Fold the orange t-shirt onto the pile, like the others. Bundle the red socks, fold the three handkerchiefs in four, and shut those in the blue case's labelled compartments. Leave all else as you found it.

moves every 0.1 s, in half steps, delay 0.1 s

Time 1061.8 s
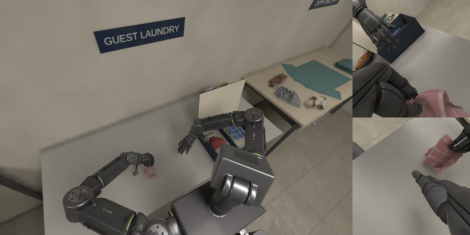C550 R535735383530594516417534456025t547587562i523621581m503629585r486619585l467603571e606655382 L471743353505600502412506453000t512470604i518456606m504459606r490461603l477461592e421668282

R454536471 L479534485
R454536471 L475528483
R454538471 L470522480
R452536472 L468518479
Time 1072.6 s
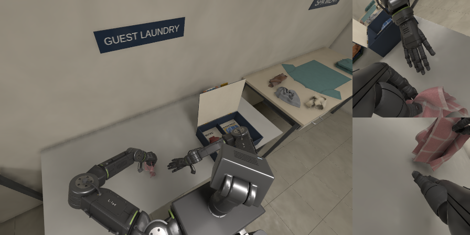C550 R521765357514599498402514512025t547587563i523621581m503629586r486619585l467603571e604690377 L474741354493600496412492453000t513470604i518456606m504459606r490461603l477461592e424658291

hold
hold
hold
hold
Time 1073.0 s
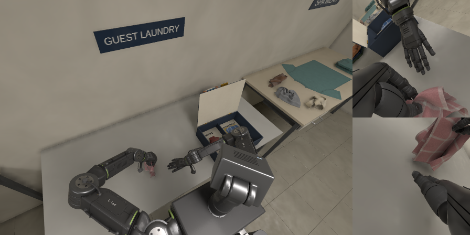C550 R521765357514599498402514512025t547587563i523621581m503629586r486619585l467603571e604690377 L474741354493600496412492453000t513470604i518456606m504459606r490461603l477461592e424658292

hold
L501498498
hold
L499500497
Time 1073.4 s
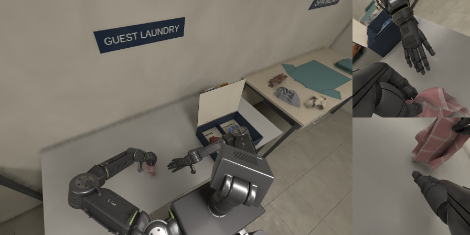C550 R521765357514599498402514512025t547587563i523621581m503629586r486619585l467603571e604690377 L474741354493600496412492453000t513470604i518456606m504459606r490461603l477461592e424658292

L494506494
L491510492
L485514489
L484514488
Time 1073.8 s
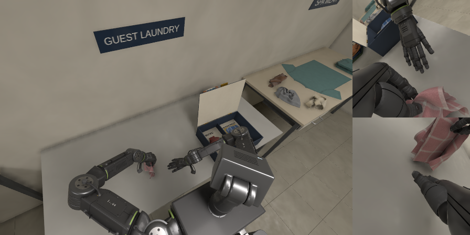C550 R521765357514599498402514512025t547587563i523621581m503629586r486619585l467603571e604690377 L473742354493600496412492453000t513470604i518456606m504459606r490461603l477461592e424658291

L482514487
L480512486
L479512485
L477510484
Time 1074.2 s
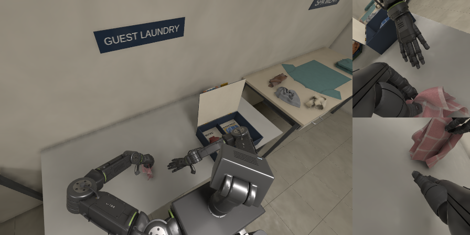C550 R521765357514599498402514512025t547587563i523621581m503629586r486619585l467603571e604690377 L469745351493600496412492453000t513470604i518456606m504459606r490461603l477461592e422661287

L477508484
L478504487
L478504487e495502488
L480504486
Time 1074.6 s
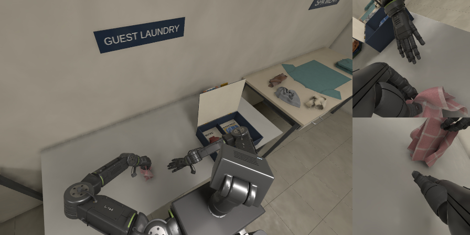C550 R521765357514599498402514512025t547587563i523621581m503629586r486619585l467603571e604690377 L464746349493600496412492453000t513470604i518456606m504459606r490461603l477461592e421662284

L484502488
L489502491
L494500494
hold
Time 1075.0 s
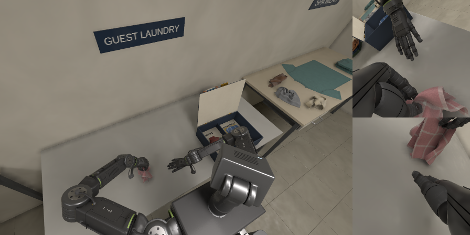C550 R521765357514599498402514512025t547587563i523621581m503629586r486619585l467603571e604690377 L462747348493600496412492453000t513470604i518456606m504459606r490461603l477461592e420662282

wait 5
L503502499
L503506499
L504510500
L504512500
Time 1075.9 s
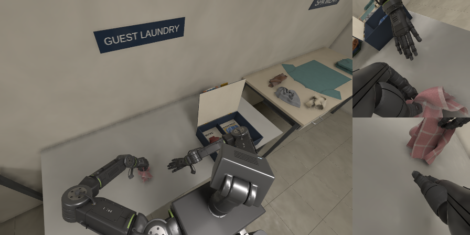C550 R521765357514599498402514512025t547587563i523621581m503629586r486619585l467603571e604690377 L462747348493600496412492453000t513470604i518456606m504459606r490461603l477461592e420663282

L508512502
L510512503
L511512504
L514512504502500501500
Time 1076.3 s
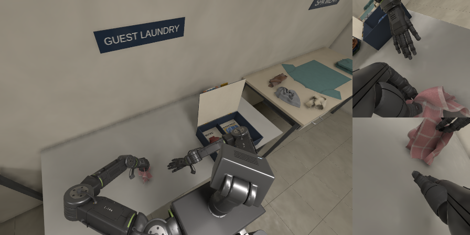C550 R521765357514599498402514512025t547587563i523621581m503629586r486619585l467603571e604690377 L463750348493600496412492453000t513470604i518456606m504459606r490461603l477461592e421664284

L514512504
L514512504
L511512504
L510510503
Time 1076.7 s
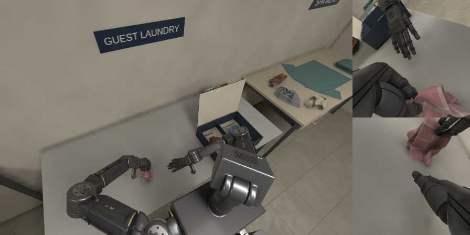C550 R521765357514599498402514512025t547587563i523621581m503629586r486619585l467603571e604690377 L465752349492600496412491453000t513470604i518456606m504459606r490461603l477461592e422665286

L510510503
L508508502
hold
L503502499
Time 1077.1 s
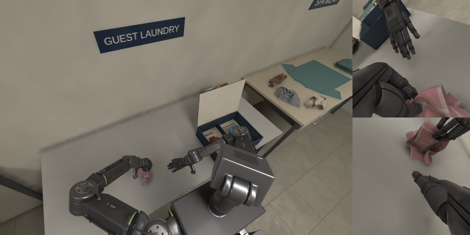C550 R521765357514599498402514512025t547587563i523621581m503629586r486619585l467603571e604690377 L466754350492600496412491453000t513470604i518456606m504459606r490461603l477461592e423667288

hold
hold
hold
R491500499501494498500
R480500502500488496500
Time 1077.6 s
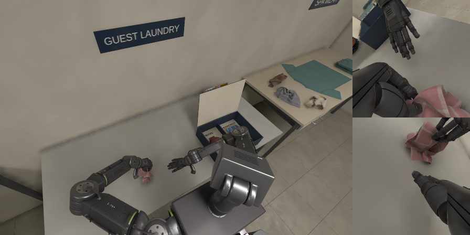C550 R521765357514599498402514512025t547587563i523621581m503629586r486619585l467603571e604690377 L466755350492600496412492453000t513470604i518456606m504459606r490461603l477461592e423667288

R467498504501478494500 L501498498
R460498505501470491500
R455498506502466489500
R452500507502464489500
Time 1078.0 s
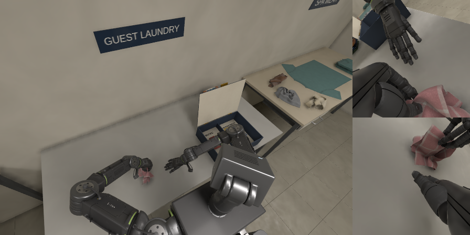C550 R516765358518598501402518498025t547587563i523621581m503629586r486619585l467603571e597687379 L466755350492600496412491453000t513470604i518456606m504459606r490461603l477461592e423667288

R452500507503464490500e418470510
R451498504503464490500
R451498504503466490500
R452500502502466489500
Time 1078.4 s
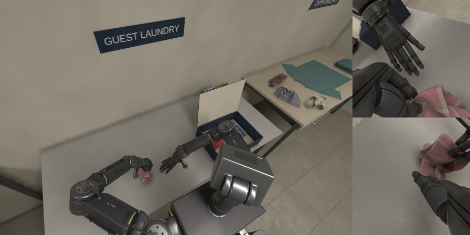C550 R507766360524597507406525477025t547587563i523621581m503629586r486619585l467603571e583683381 L466755350492600496412491453000t513470604i518456606m504459606r490461603l477461592e423666288

R450502499501470491500
R450506494502476492500
R452510491503484495500
R454512487503488495500
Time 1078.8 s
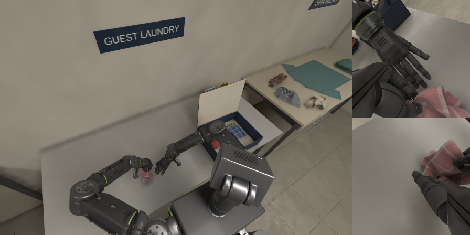C550 R498766360528595512413531461025t547587563i523621581m503629586r486619585l467603571e570681380 L466755350492600496412492453000t513470604i518456606m504459606r490461603l477461592e423666288

R458516485503490495500
R462518485503490495500
R473522487
R482522492
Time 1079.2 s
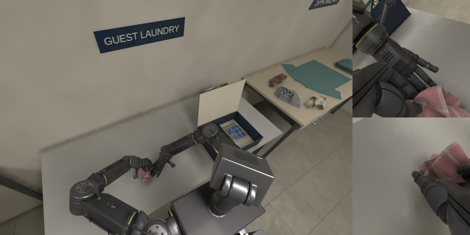C550 R490770357531594516417535456025t547587563i523621581m503629586r486619585l467603571e559685375 L466755350492600496412492453000t513470604i518456606m504459606r490461603l477461592e423666288

R491516495
hold
hold
R503502499m500498503
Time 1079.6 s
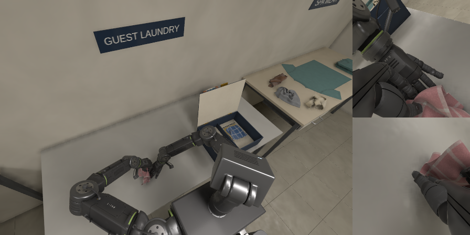C550 R489772357530594516417534455026t547587563i523621581m504631583r486619585l467603571e558687374 L466755350492600496412492453000t513470604i518456606m504459606r490461603l477461592e423667288

hold
Rm500497504
R506502501
R513502505m500496505 L503500499
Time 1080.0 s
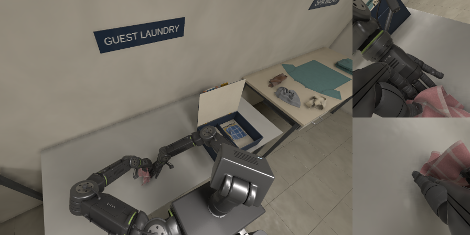C550 R488772357530594516417534455026t547587563i523621581m504631583r486619585l467603571e558687374 L466755350492600496412492453000t513470604i518456606m504459606r490461603l477461592e423667288

R523502509m500495505e509490508 L504500500
R531500514e516490512 L506502501
R538500518m500494506 L508502502
R539502520m500494506 L508502502
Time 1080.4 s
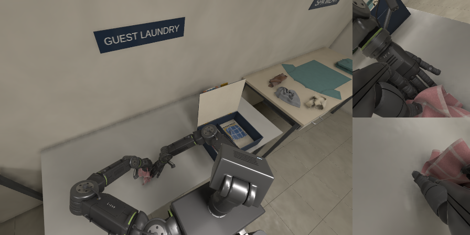C550 R492772359529594516417533455026t547587563i523621581m504630584r486619585l467603571e561685376 L467755351492600496412492453000t513470604i518456606m504459606r490461603l477461592e423667289

R541502521 L508504502
R541502521m500495506 L508504502
R544502521 L510508503e507502516
R542502520m500495506 L512510503
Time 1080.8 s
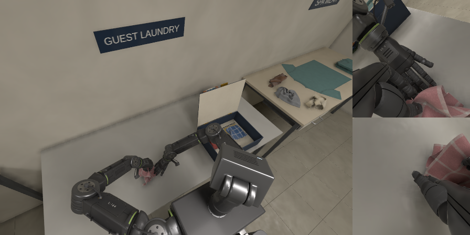C550 R498772362529594516417533455026t547587563i523621581m504630584r486619585l467603571e566685378 L468756351492600496412492453000t513470604i518456606m504459606r490461603l477461592e423667289

R542502520m500494507 L514512504
R544502521 L516514505501500498500
R542502520 L517516507
R540502519m500494507 L517516507
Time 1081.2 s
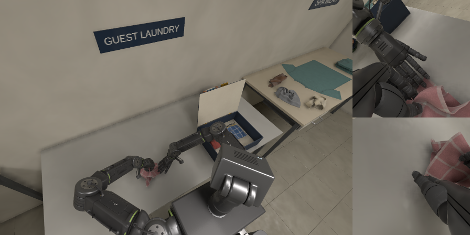C550 R504772365529594516417533455026t547587563i523621581m504630585r486619585l467603571e572684379 L470758352493600496412492453000t513470604i518456606m504459606r490461603l477461592e425668292

R536502518 L515514506501500498500
R535502516 L513512505
R528502512m500494506 L511508504
Rm500495505e503494502
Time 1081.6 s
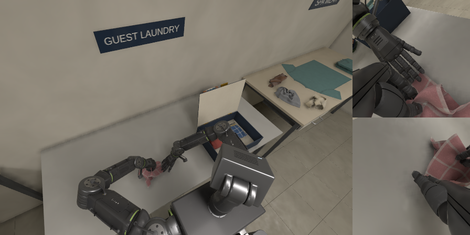C550 R510772368529594516417533455026t547587563i523621581m504629585r486619585l467603571e577683381 L472761353494600497412493453000t513470604i518456606m504459606r490461603l477461592e426671294

hold
Rm500494506 L501500498
hold
Rm500493506
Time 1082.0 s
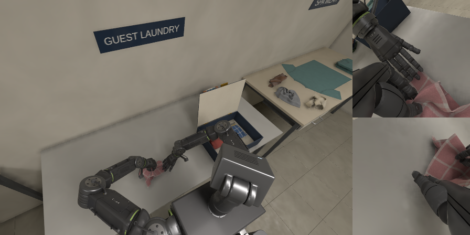C550 R511772369529594516417533455025t547587563i523621581m504629586r486619585l467603571e579682381 L473762354494600497412493453000t513470604i518456606m504459606r490461603l477461592e426671294

R504504500
R510504503 L504504500
R518504506 L510510503501500498500
R526502511m500494506r500499500 L515518506
R531502514m500494507r500502497 L518522508502500497500
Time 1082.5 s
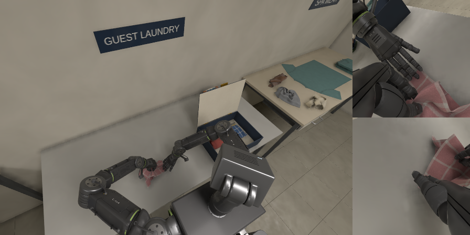C550 R512772369529594516417533455025t547587563i523621581m504628586r486619585l467603571e579682381 L473762354494600497412493453000t513470604i518456606m504459606r490461603l477461592e427672295

R535502516 L520526509502500497500
R537502517m500495506 L521526508502500497500
R538502518 L523526509502500497500
R537504517 L523526511505500496500
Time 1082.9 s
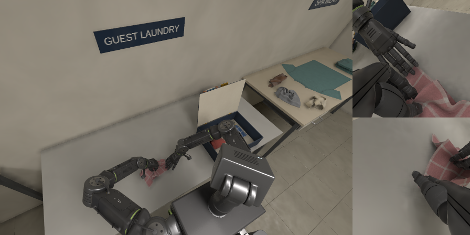C550 R518771372529594516417533455025t547587563i523621581m504628586r486619586l467603571e585681382 L477767356497600498412496453000t513470604i518456606m504459606r490461603l477461592e429678297

R535504516m500495505 L523526511505500496500
R530504515 L522524510505500496500
R527502513 L520520509503500495500
R522502510 L519518507503500495500
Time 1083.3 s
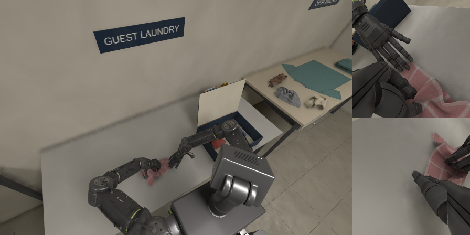C550 R523772375529594516417533455025t547587563i523621581m504629586r486619586l467603571e590681382 L481772358499600500412499453000t513470604i518456606m504459606r490461603l477461592e431683298

R518502506 L511512504
hold
Rm501495506
hold
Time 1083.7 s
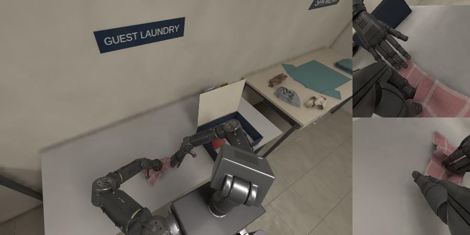C550 R525772376529594516417533455025t547587563i523621581m503629586r486619586l467603571e591681382 L482774359501600501412502453000t513470604i518456606m504459606r490461603l477461592e432685298

hold
R506504501e495494501 Lt501490497i499506498m500502499r500499500l499498500
R510504503m501495505 L499500497501500498500t500502500i500494501m499490501r499491501l496490502
R514502504502500497500 L498500496t500518501i500477501m499478501r499470502l498476503
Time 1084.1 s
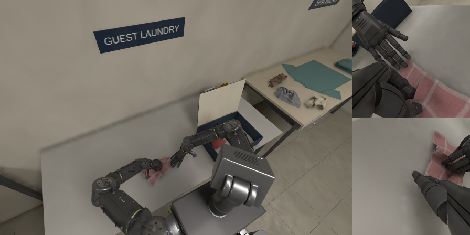C550 R525772376529594516417533456025t547587563i523621581m504629586r486619586l467603571e591680382 L482774359501600501412502453000t513470604i518456606m504459606r490461603l477460592e432685298

R516502505 L496500495t500526500i500474500m500469500r498466500l501468500
R516502505 L496498495501500498500t500524500i500477499r500474499l502475498
R515502506 Lt500517499i500480497m501484499r501489498l501488498
R513502505 L497500498t500510499i500491499r502495499l501493498
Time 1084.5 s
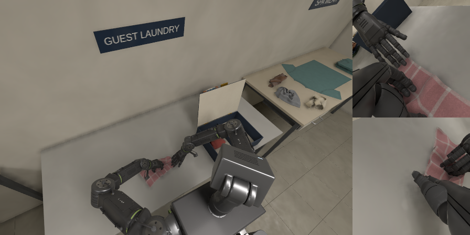C550 R527772377529594516417533456025t547587563i523621581m504629586r486619586l467603571e593680382 L482774358502600501412503454046t513490605i518432606m503431606r488429604l476430593e432686297

R513502505 L497500498501500498500t500503500i500497500r501498499
R514502504m499495506 L495500497t500499500e499500497
R516502505 L496498495501500498500
R516502505m499494506 L496498495t500497500m500501500r500501500l500501500
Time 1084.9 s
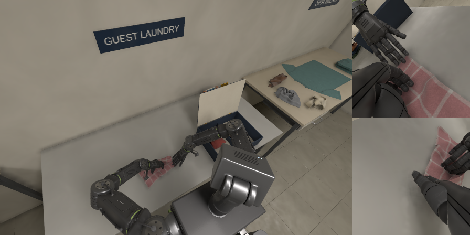C550 R529772378529594516417533455026t547587563i523621581m504629585r486619586l467603571e595679382 L481774358503600502412504453060t513497604i518425606m504425606r489425602l477424591e431686296

R514502504 L498500496501500498500t500499500r500499500l501500500
R514502504 L498500496r500499500l500499500
R513502505m500494505 L498500496r500499500
L498500496t500501500
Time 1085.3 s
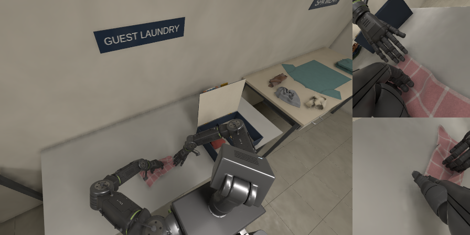C550 R531772379529594516417533455025t547587563i523621581m503629586r486619585l467603571e596679382 L480774358504600502412505453057t513495604i518425606m504426606r489424602l477423591e431686295

hold
R505502499 Lt500502500
Rm500495506
hold
Lt500503500
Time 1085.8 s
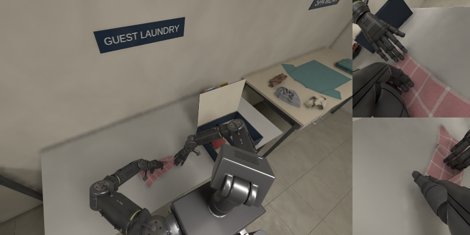C550 R532772380529594516417533456025t547587563i523621581m503628586r486619585l467603571e597679382 L480774357504600502412505453057t513495604i518425606m504426606r489424602l477424591e431686295

Rm501495505
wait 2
R502486501 L495482497t500503500
R502470504m501496505 L490464497
R500456507 L480446495500498504500t500501500
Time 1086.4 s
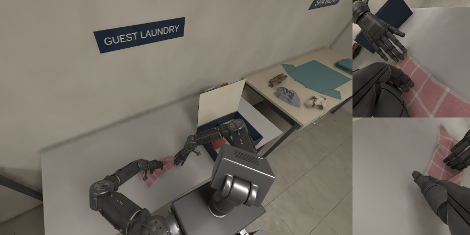C550 R532771380530594516417534456024t547587563i523621581m504626589r486619585l467603571e597678382 L479773357504600502412505453059t512497604i518425606m504426606r489424602l477424591e430685294

R495448509m500503498 L472438493500498507500t500499500
R490446513m500504496 L459434490499498509500e477442484
R488446516 L450434490501498510500e476444477
R485448519m500503497 L442436489501498510500t500499500e478448471
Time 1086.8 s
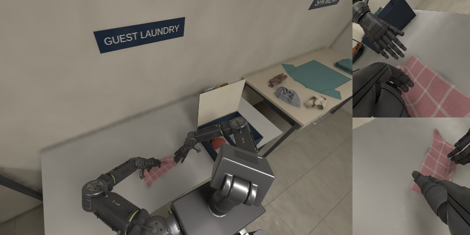C550 R531762382530594516417534456025t547587563i523621581m504628587r486619585l467603571e599673382 L474762356500600502412501452059t513497604i518425606m504426606r489424602l477424591e425675291

R482450522m500502498 L437438489501498510500e480454467
R484452520 L439440490501498510500
R485456519m500501498 L442442492501498510500
R486460517 L451448493501498510500
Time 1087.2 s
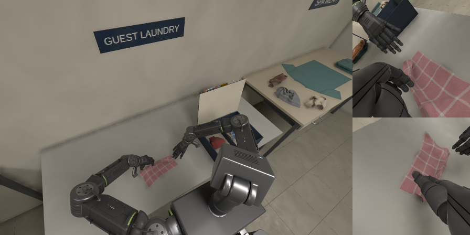C550 R528754386530594516417535456026t547587563i523621581m504630585r486619585l467603571e598670383 L464753355495600504413497451059t513497604i518425606m504426606r489424602l477424591e422668286

R489468515 L458456492500498507500
R492478509m500501498 L473472494
Rm500501499
Rm500502498 L498496499
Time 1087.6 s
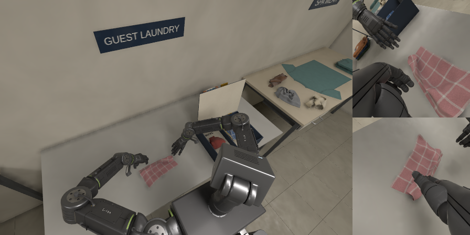C550 R526748389530594516417535456025t547587563i523621581m504628588r486619585l467603571e597668383 L455745354490599504414494450059t513496604i518425606m504426606r489424602l477424591e420664281

hold
Rm500502497
hold
hold
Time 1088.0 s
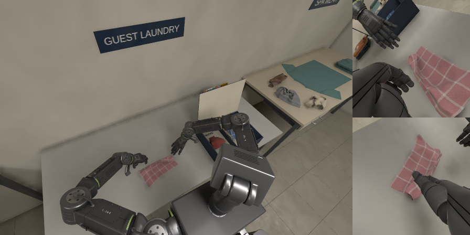C550 R526748389531594516417535456026t547587563i523621581m504629586r486619585l467603571e597668383 L455744354490599504414493450059t513496604i518425606m504426606r489424602l477424591e420664281

Rm500501498
R502500497m500501499
Rm500502498
Rr500499500
Rm500502497r499502497
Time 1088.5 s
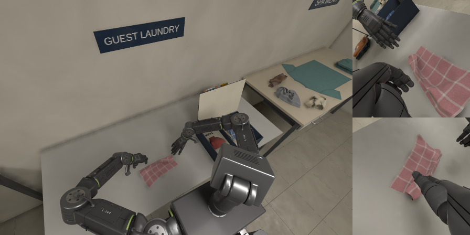C550 R526748389531594516417535456025t547587563i523621581m504629586r486619585l467603571e597668383 L455744354490599504414493450059t513496604i518425606m504426606r489424602l477424591e420664281

hold
hold
R501502498m500501498 L512506500
R499504497m500501499r500503496 L523514500501498498500
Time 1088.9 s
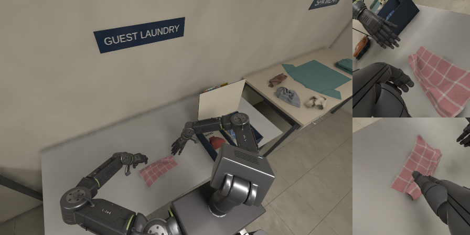C550 R526748389531594516417535456025t547587563i523621581m504628587r485619586l467603571e597668383 L455744354490599504414493450059t513496604i518425606m504426606r489424602l477424591e420664281

R499508497m500502498 L537520500499496497500
R500510496 L541524501499494495500
R500512496m500502497 L546528501499494495500e512506535
R500512496e490502501 L549530503499492495500e512508535
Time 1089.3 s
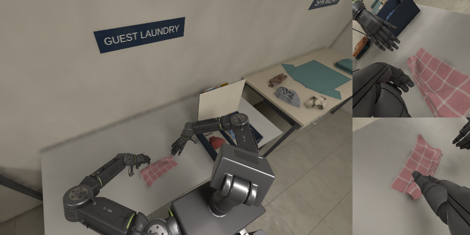C550 R525749388531594516417535456026t547587563i523621581m504629586r485619585l467603571e596669383 L460748355491600503414494449059t513496604i518425606m504426606r489424602l477424591e421665283

R499512497 L551530504499492495500e514508536
R499512497m500501498 L552530502499492495500
R500512496m500501499 L551530500499494495500
R500512496m500502497 L553530501499494495500
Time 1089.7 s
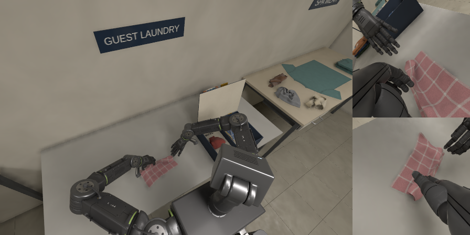C550 R525752388531594516417535456025t547587563i523621581m504628588r485619585l467603571e595669383 L470754355495600502417497444059t513496604i518425606m504426606r489424602l477424591e424666291

R500512496 L550530501499494495500e516528528
R500514496 L551530504499494495500e517532526
R500518496m500501498 L549532503499494495500e519534527
R499522495 L547534502500494496500e518532524
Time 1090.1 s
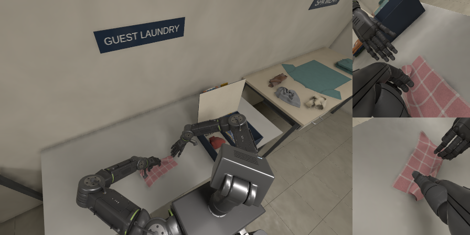C550 R525755388531594516417535456025t547587563i523621581m504627588r485619585l467603571e594671383 L479760356498600500419499441059t513496604i518425606m504426606r489424602l477424591e427671296

R499528495 L546538501e518540520
R497532494 L546540501501494498500e519544518
R497536494 L540540502e521542519
R496540495 L537538503501494498500
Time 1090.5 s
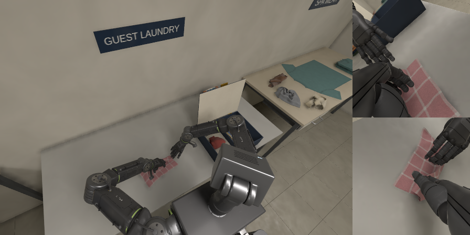C550 R524760387531594516417535456024t547587563i523621581m504627589r485619585l467603571e592674383 L487767357500600500421500439059t513496604i518425606m504426606r489424602l477424591e431678300

R498542496 L527534502
R498542496 L522528499502498501500
R499540497 L513522498
R500536496 L507516500
